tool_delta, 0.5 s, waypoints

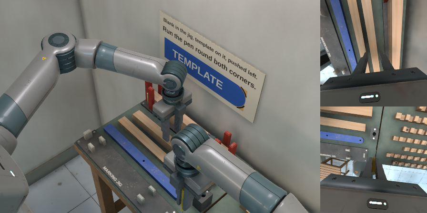R 59 924 529, -2 100 -1, 66 0 -75, 12. L 34 977 822, 0 100 0, 74 0 68, 44. Base. Camera 1861, 0 72 70, 100 1 0

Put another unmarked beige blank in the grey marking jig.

R499500500500500500488 L496500550 B500499500
